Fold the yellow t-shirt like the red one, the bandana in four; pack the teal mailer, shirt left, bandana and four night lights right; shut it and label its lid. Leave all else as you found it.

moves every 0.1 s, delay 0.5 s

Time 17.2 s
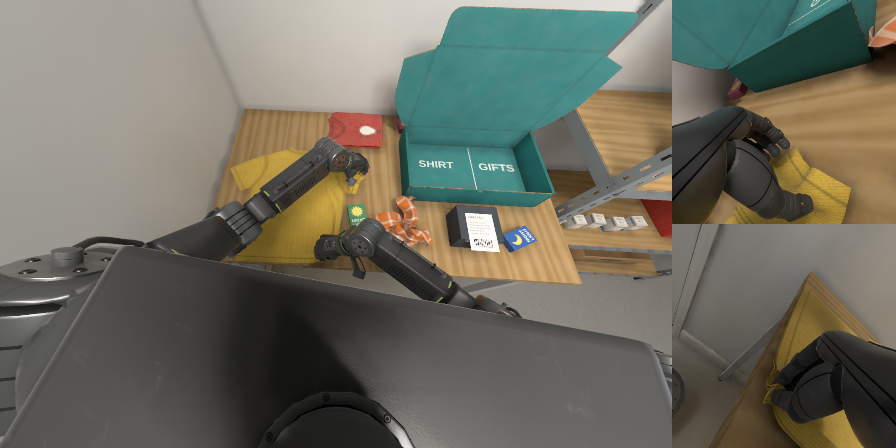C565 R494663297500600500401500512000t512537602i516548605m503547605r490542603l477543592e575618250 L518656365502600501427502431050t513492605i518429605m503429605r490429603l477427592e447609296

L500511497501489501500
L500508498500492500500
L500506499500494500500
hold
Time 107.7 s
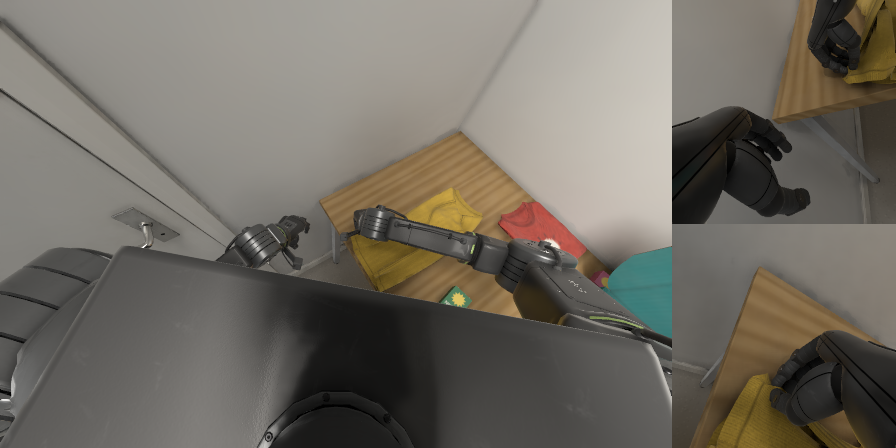C565 R519665320503598483486518597001t514536601i518549604m503551604r490549602l477551592e590600274 L475650308500600500459500409039t513487604i518435606m503435606r489434602l477433592e408610239

Ri500495498m500497499r500499500l500499500
Rt500507498i500494498r500499500l500498500
Rt500508497m500497499
Rr500499500
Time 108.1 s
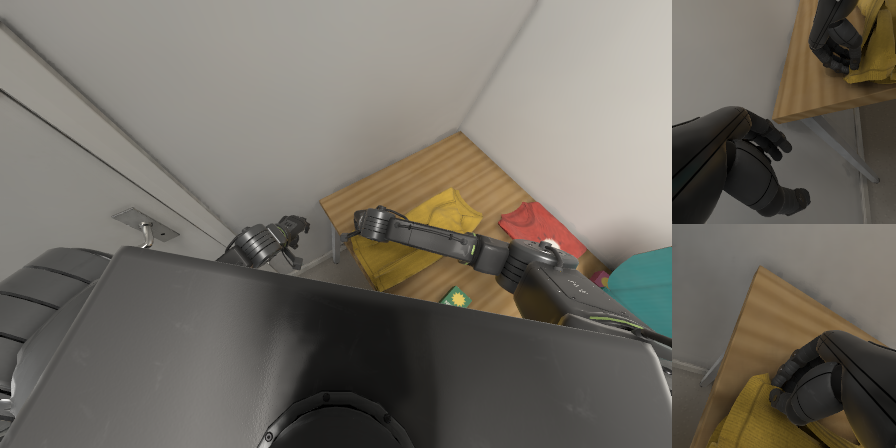C565 R520665319503598483486518597000t514536602i517549604m503549604r490547602l477548592e590600274 L475650308500600500459500409039t513487604i518435606m503435606r489434602l477433592e408610238

hold
hold
hold
Ri500493498
hold
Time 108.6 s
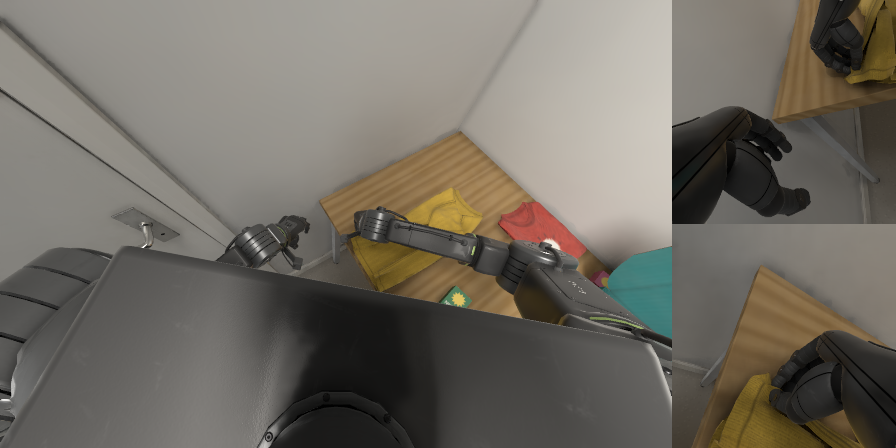C565 R520665319503598483486518597000t514536602i517549605m503548605r490545602l477546592e590600274 L475650308500600500459500409039t513487604i518435606m503435606r489434602l477433592e408610239

Rr500499500
Rm501496499
Rl500499500
hold
Rt500509497
R500498500
R499496500501499500500i499493498
R499493502m500496498r500499500
R498490502501498500500t500509496i499492497l500499500
R498488503501498500500t500510496e502493506
R498486503502498500500
R498485503502498500500
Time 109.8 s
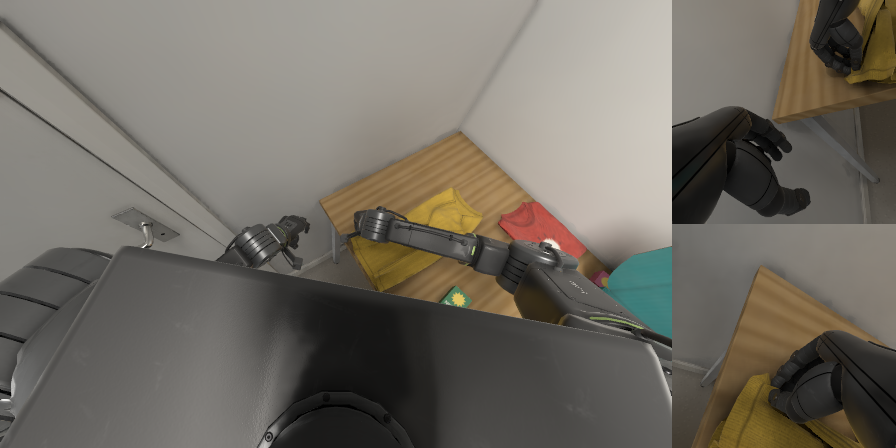C565 R520665319503598483486518597000t514536603i518549605m504548605r490544602l477545592e590600274 L475650308500600500459500409039t513487604i518435606m503435606r489434602l477433592e408610239

R498485502502498501500
R499485501503498501500
R499484500504497501500
R500483499505497501500
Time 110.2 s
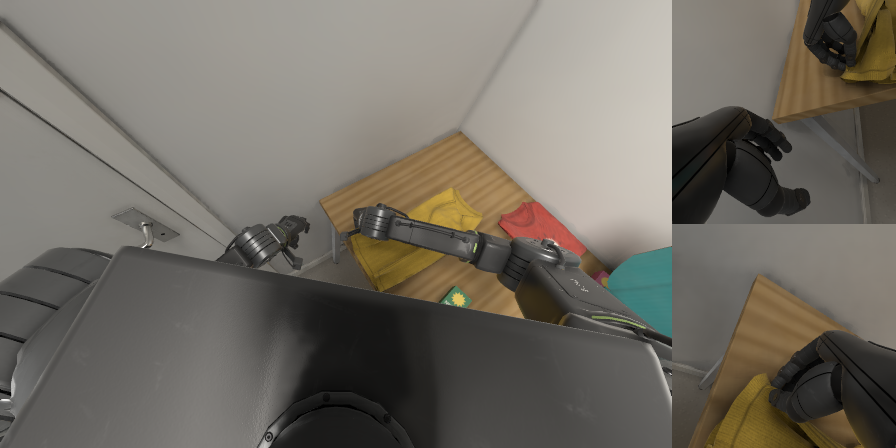C565 R519662320503599484484516597000t514536603i517549605m504547605r490543602l477544592e590600275 L475650308500600500459500409039t513487604i518435606m503435606r489434602l477433592e408610239

R500483499505496501500
R500484499505496501500
R500487499505496501500
R500491498506496502500
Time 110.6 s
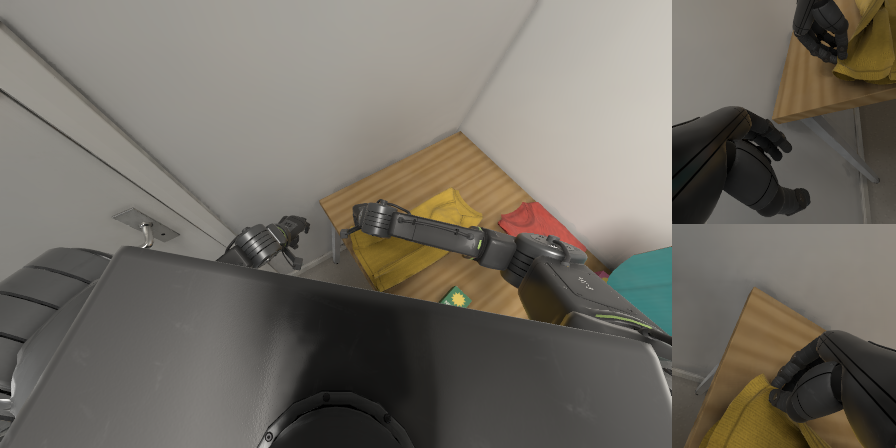C565 R518658321503599486482514597000t514536603i517549605m504547605r490543602l477544592e591598276 L475651308500600500459500409039t513487604i518435606m503435606r489434602l477433592e408610238

R501496497507496502500
R501501495507496502500
R502504493507496502500
R502506490507495502500
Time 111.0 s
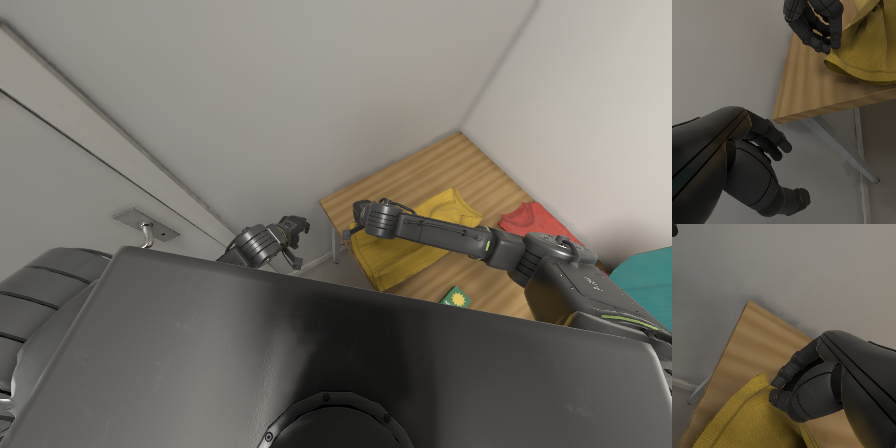C565 R518652321502600493477507597000t514536603i517549605m504547605r490543602l477544592e594596276 L475651308500600500459500409039t513487604i518435606m503435606r489434602l477433592e408610238

R502507489508495503500
R503508488508495503500e510502486
R503507488508495503500
R503506488508496503500
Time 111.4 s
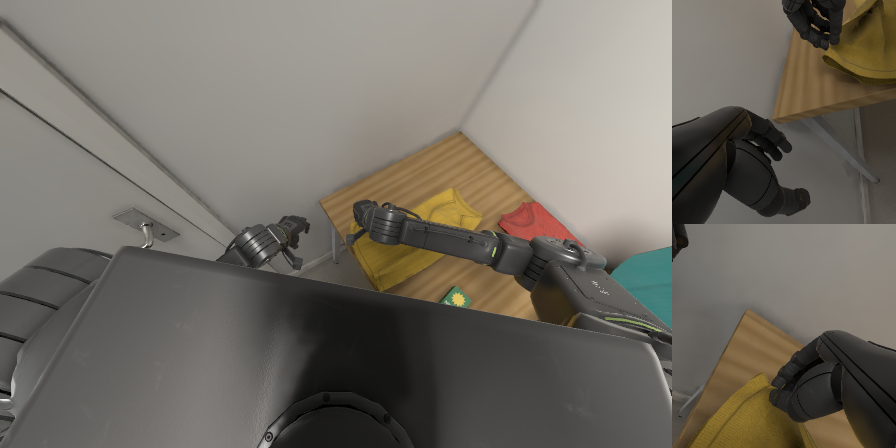C565 R518651321500600500472500596000t514536603i517549605m504547605r490543602l477544592e596596274 L475651308500600500459500409039t513487604i518435606m503435606r489434602l477433592e408610238

R503504488508496503500
R503504487508496503500
R504503488508496503500
R504502488508496504500
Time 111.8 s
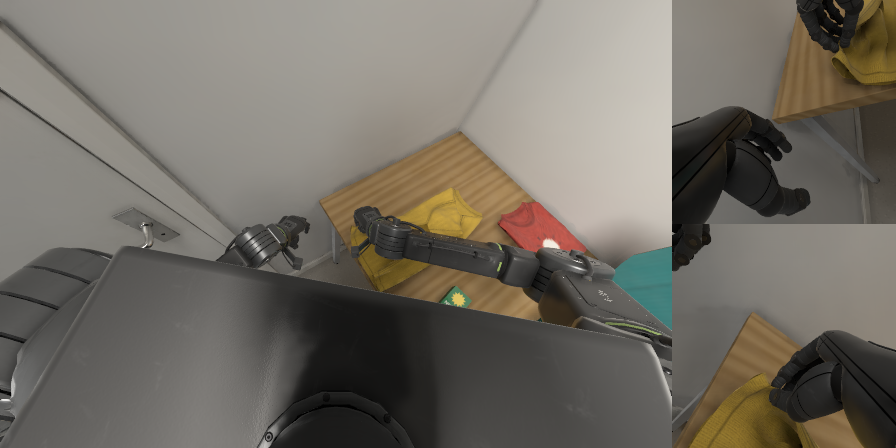C565 R519653318497600509467490594000t514537603i517549605m504547605r490543602l477544592e599597269 L475651308500600500459500409039t513487604i518435606m503435606r489434602l477433592e408609239

R505502488508496504500
R505502488508496504500
R505502487508496504500
R505502488509497504500
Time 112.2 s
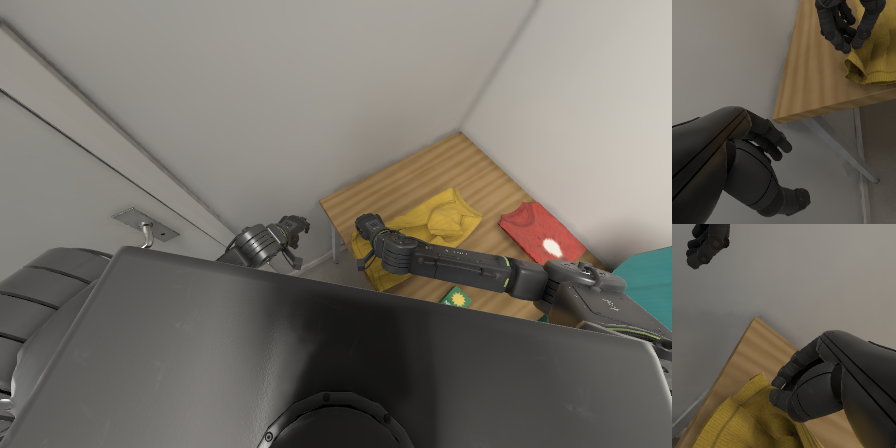C565 R520654314493598518463481591000t514537603i517549605m504547605r490543602l477544592e602598264 L475650308500600500459500409039t513487604i518435606m503435606r489434602l477433592e408610239

R504503488508497503500
R504504488507497503500
R505505488506497503500
R505505489506497503500
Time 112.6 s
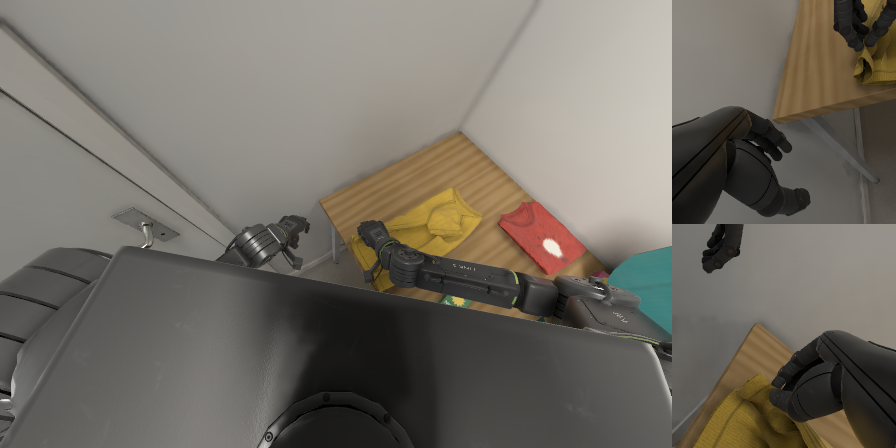C565 R521655311488596526460471587000t514537603i517549605m504547605r490543602l477544592e605598258 L475650308500600500459500409039t513487604i518435606m503435606r489434602l477433592e408610239

R505506489506497503500
R505506489506497503500
R505507489506498503500e503500487
R505507489506498503500
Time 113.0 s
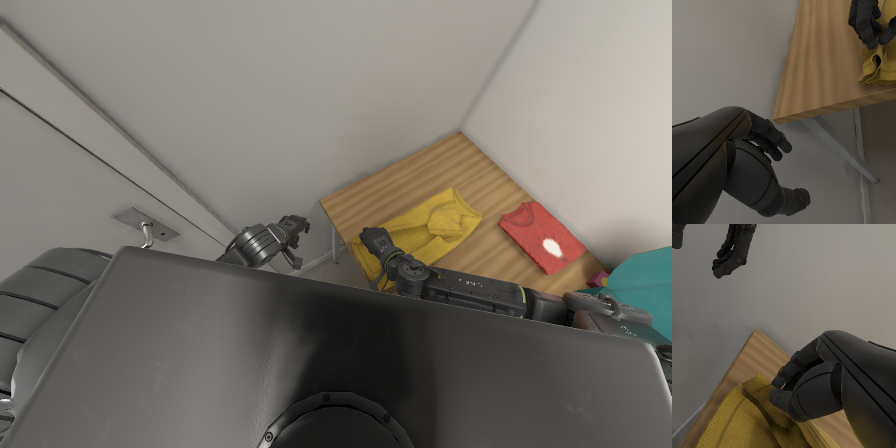C565 R522656307483592534458462582000t514537603i517549605m504547605r490543602l477544592e607599251 L475650309500600500459500409039t513487604i518435606m503435606r489434602l477433592e408610239

R505507489505498503500
R504506490504498503500
R503506492503498502500
R502504494503499501500
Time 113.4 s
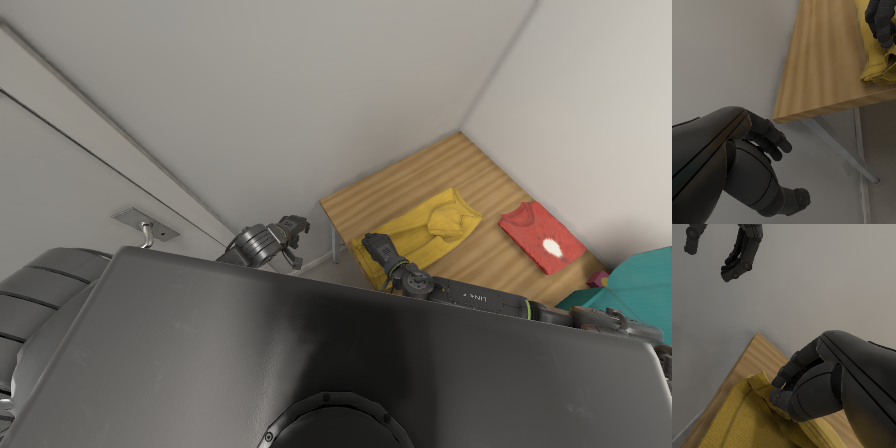C565 R524658304478589540457455578000t514537603i517549605m504547605r490543602l477544592e608599245 L475650309500600500459500409039t513487604i518435606m503435606r489434602l477433592e408610239

R501503496502499501500
hold
hold
hold
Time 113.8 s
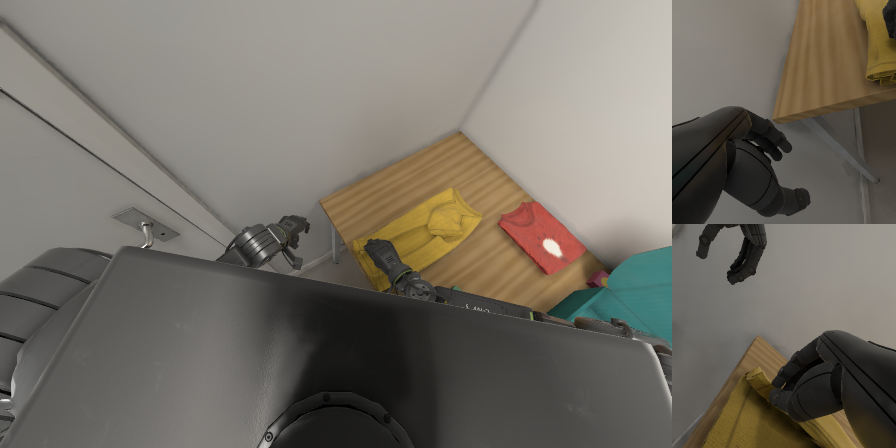C565 R526660301474586544457449574000t514537603i517549605m504547605r490543602l477544592e609599241 L475650309500600500459500409039t513487604i518435606m503435606r489434602l477433592e408610239

hold
hold
hold
hold
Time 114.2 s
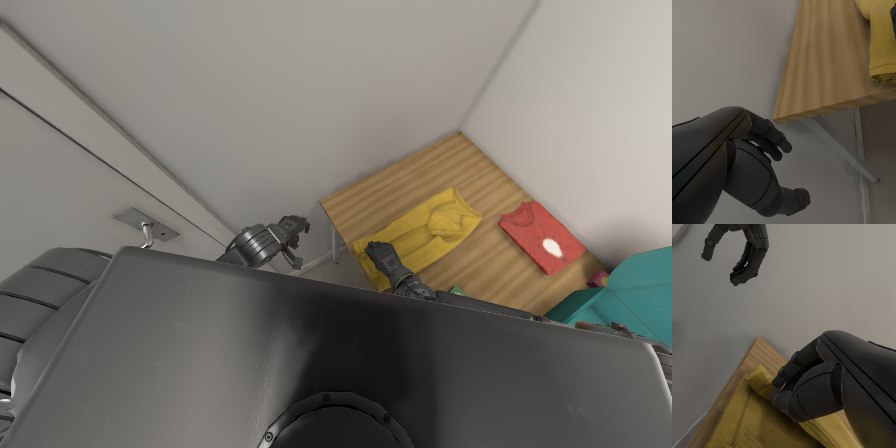C565 R526661300473585546457447573000t514537603i517549605m504547605r490543602l477544592e609600240 L475650309500600500459500409039t513487604i518435606m503435606r489434602l477433592e408610239

R500499499500500499500t500508497
R500499499499500499500t500504498i501494498m500499499r500502500l500502500
R501499498t499497501i501499500m500502500r500506500l500505500
R501499498498500499500t499489502i500504500m500506501r500509500l500507500
R501500497498500499500t499491502i500503500m500504501
R502499497497500498500t500489501i500507500m500507500r500508500l500506500
R502499496495501497500t500496500i500502500m500502500r500503500l500505500
R503497494492501495500t500495500i500505500m500505500r500505500l500507500
R504497492489502494500t500498500i500502500m500502500r500502500l500504500
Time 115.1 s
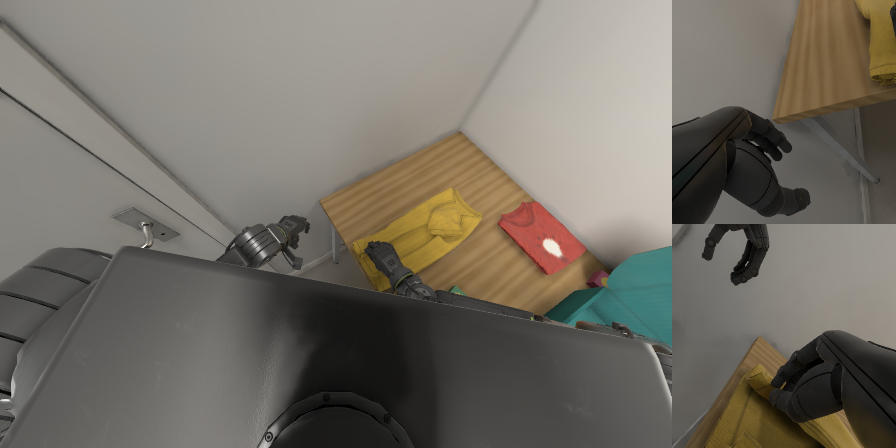C565 R526661300474585545456448573000t513536603i518548605m504547604r490545602l477546592e609599240 L475650309500600500459500409039t513487604i518435606m503435606r489434602l477433592e408610239

R505495491487503493500t500496500i500504500m500504500r500504500l500504500
R505495491487504493500l500503500
R504493493487506493500t500497500i500503500m500503500r500503500l500503500
R502491494487508494500t500498500i500502500m500502500r500502500l500503500
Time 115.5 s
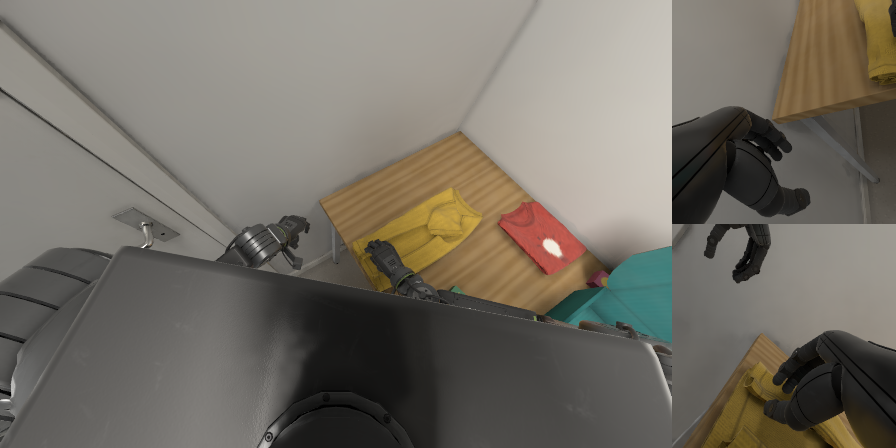C565 R527661299475587542456451575017t513525604i518554605m504554605r490554602l477554592e610598240 L475650309500600500459500409039t513487604i518435606m503435606r489434602l477433592e408610239

R501488496488509495500t500497500i500503500m500503500r500502500l500503500
R501486497488510495500t500497500r500502500
R501484497488510495500t500497500i500503500m500503500r500503500l500502500
R500482498489510495500t500497500r500503500l500502500
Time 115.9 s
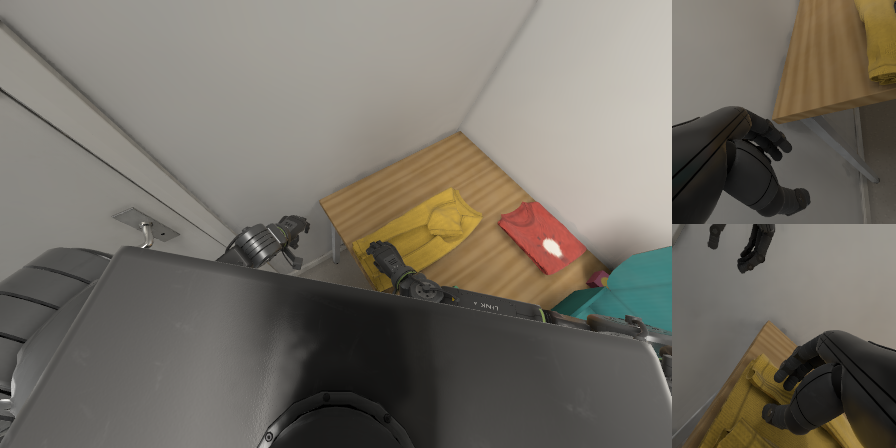C565 R529660296483594531455465582024t513521604i518558605m504558605r490558602l477559592e612596243 L475650309500600500459500409039t513487604i518435606m503435606r489434602l477433592e408610239

R499482499490509496500l500502500
R499485499492507497500
hold
R500496499498502499500
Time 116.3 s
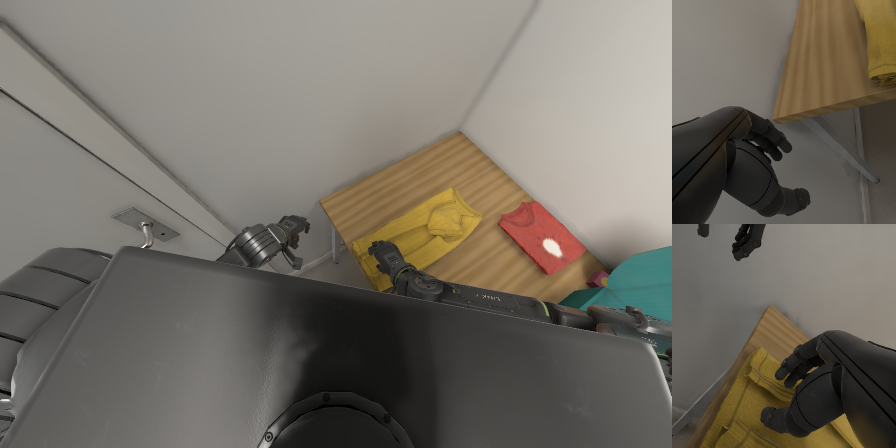C565 R530657294492598518462480590030t512518604i518561605m503561605r489561602l477563592e612595246 L475650309500600500459500409039t513487604i518435606m503435606r489434602l477433592e408610239

hold
hold
hold
B500500496
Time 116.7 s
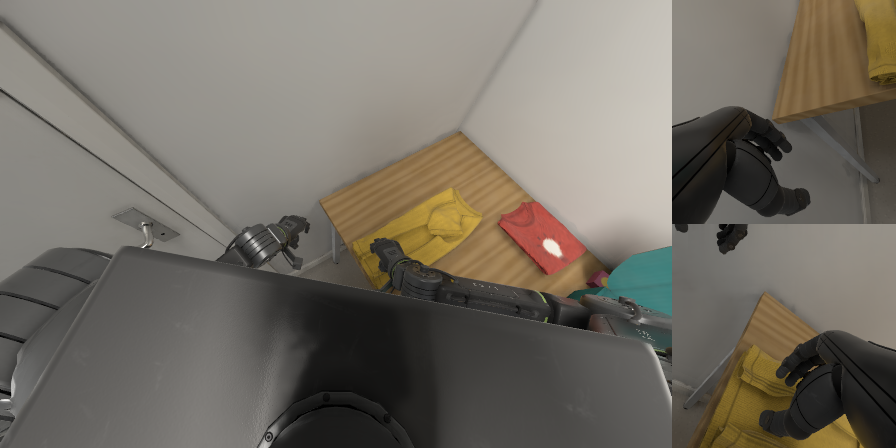C565 R530651294498600507471493596035t512515604i518563605m503563605r489564602l477565592e610596250 L475650308500600500459500409039t513487604i518435606m503435606r489434602l477433592e408610239

B499498485
B497496469
B495494454
R501499498 L501499498500500501500 B494493441
B494492432
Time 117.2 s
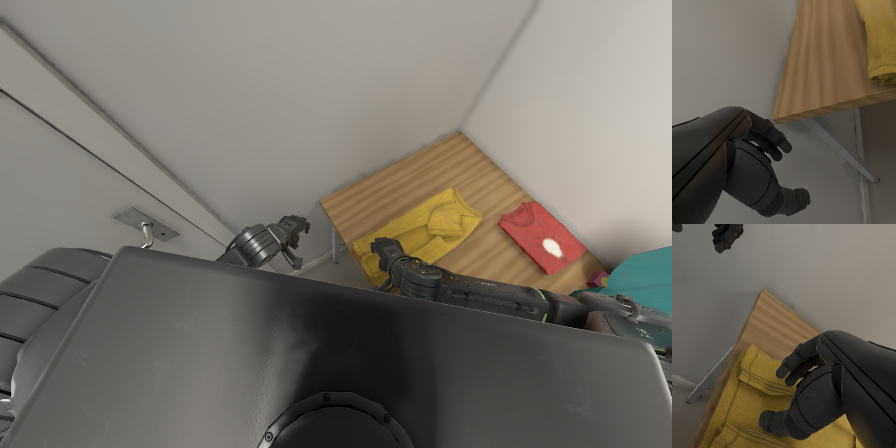C565 R530650294499600505473495596035t512515604i518563605m503563605r489564602l477565592e610596250 L475650309500600500459500409039t513487604i518435606m503435606r489434602l477433592e408610239

B493492427
B493492426
B493492430
B494493438
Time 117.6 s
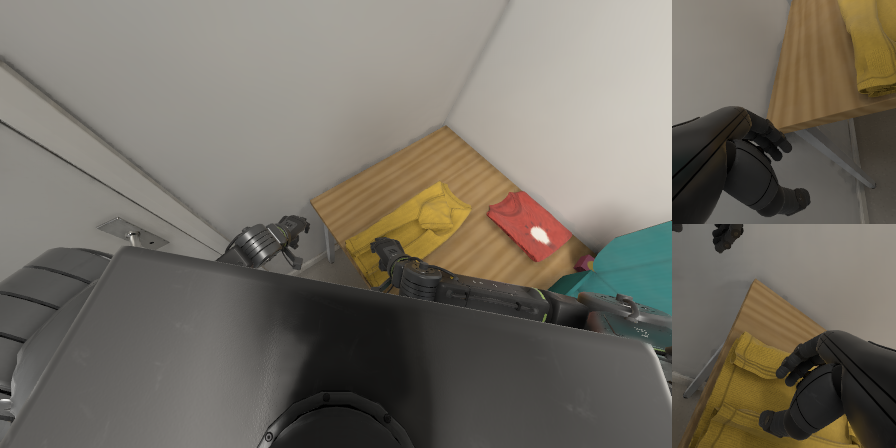C565 R530650293499600505473495596035t512515604i518563605m503563605r489564602l477565592e610596250 L475651308500600500459500409039t513487604i518435606m503435606r489434602l477433592e408610238

B495495449
B497496464
B499498481
hold
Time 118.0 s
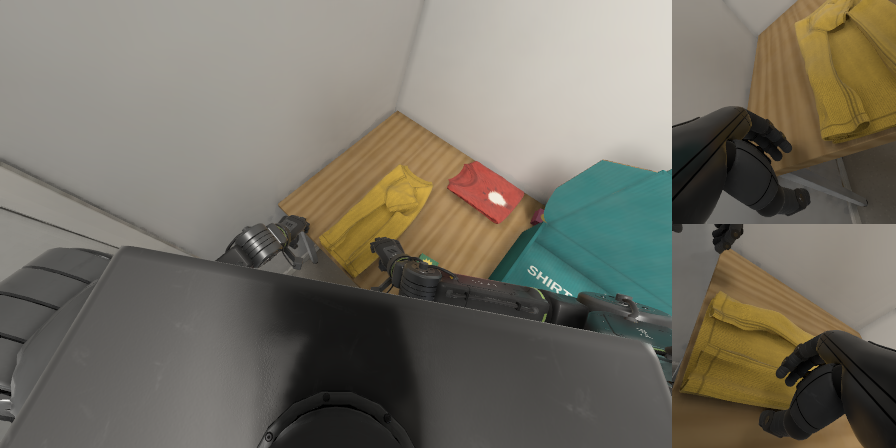C565 R530650293498600505473495596035t512515604i518563605m503563605r489564602l477565592e610596250 L475651308499600500459500409039t513487604i518435606m503435606r489434602l477433592e408610239

hold
hold
hold
hold
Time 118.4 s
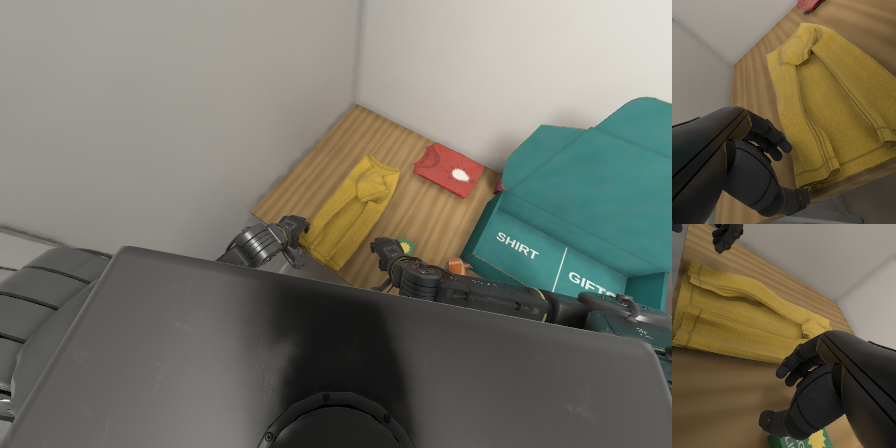C565 R530650294498600505473495596035t512515604i518563605m503563605r489564602l477565592e610596251 L475650309499600500459500409039t513487604i518435606m503435606r489434602l477433592e407610239

Le503501497
Le514506486
Le528510474
Le539513466
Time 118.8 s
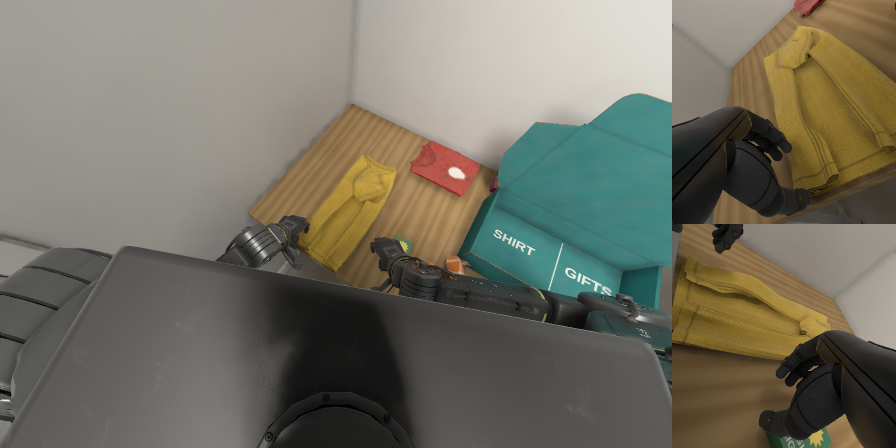C565 R530650293499600505473495596035t512515604i518563605m503563605r489564602l477565592e610596250 L475651308500600500459500409039t513487604i518435606m503435606r489434602l477433592e408610239

Le546512464
Le550510466
Le543507474
hold
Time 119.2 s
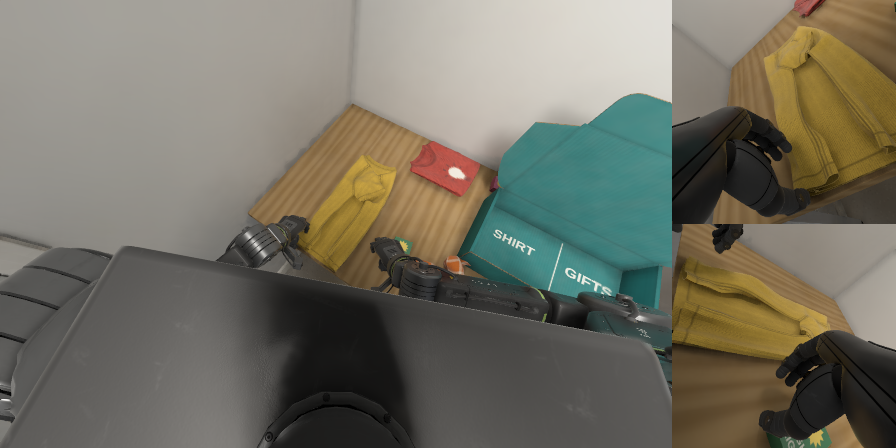C565 R530650294499600505473495596035t512515604i518563605m503563605r489564602l477565592e610596250 L475651308500600500459500409039t513487604i518435606m503435606r489434602l477433592e409610238

hold
hold
hold
hold
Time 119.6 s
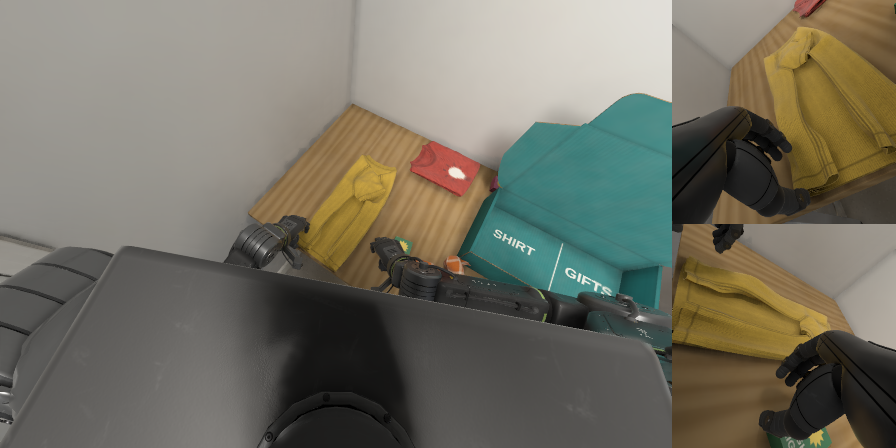C565 R530650294499600505473495596035t512515604i518563605m503563605r489564602l477565592e610596251 L475650309500600500459500409039t513487604i518435606m503435606r489434602l477433592e423614227

R498500500
R495500500500501500500i500501500m500501500l500501500 L500500500500501500500l500499500
R490500500499503500500 L499500501500503500500
R486499500499504500500t500499500i500501500m500501500r500501500l500501500 L499500502500504500500t500501500m500499500r500499500
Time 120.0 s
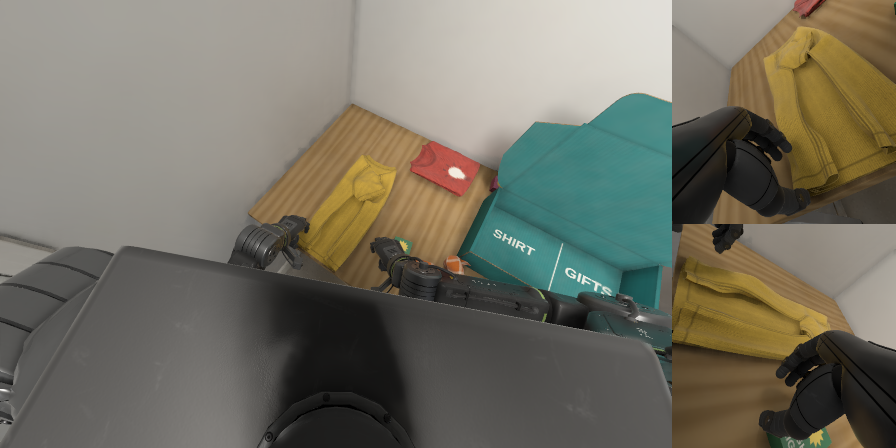C565 R530650294498600505473495596035t512515604i518563605m503563605r489564602l477565592e610596250 L475650309500600500459500409039t513487604i518435606m503435606r489434602l477433592e429615223

R480499500499506500500i500501500m500501500 L499500503500505500500
R476499501499507500500t500498500i500502500m500502500r500502500l500501500 L499500503500507500500i500499500
R470499502499508500500m500501500e459539480 L499500504500508500500
R468498502499509500500t500498500m500501500r500502500l500502500e438554439 L499500504500509500500r500499500l500499500
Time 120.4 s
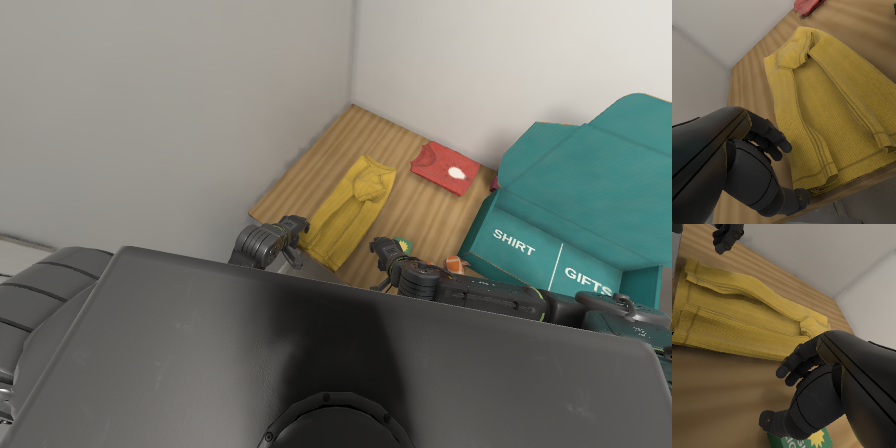C565 R529650294498600505473495596036t512515604i518563605m503563605r489564602l477566592e609596251 L475650309499600500459500409039t513487604i518435606m503435606r489434602l477433592e429615223

R471499501499510500500i500501500m500501500e422556415 L499501504500509499500
R477501499499512499500t500498500i500501500m500502500l500502500e417542418 L499501503500509499500t500501500i500499500m500499500
R480502499499512498500i500501500r500501500e422526437 L499502502500509499500
R480502500499512498500i500502500r500501500l500501500e429515455 L500503503500509500500l500499500
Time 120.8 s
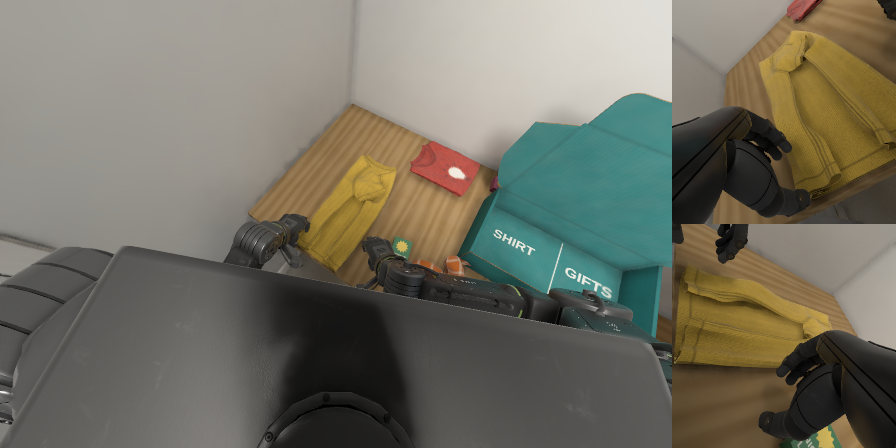C565 R523650294499600504480496598039t512514604i518565605m503565605r489565602l477567592e604602253 L475651310499600500453499412040t512487604i518434606m503434606r489434602l477432592e427615226

R480501502499511498500m500501500r500501500e437508468 L501503504500510500500
R481501502499511499500e444503476 L501504503500510500500t500501500r500499500
R481504503500510499500e449499481 L501504502500510500500
R481507502500510500500e453496483 L501504502501509500500
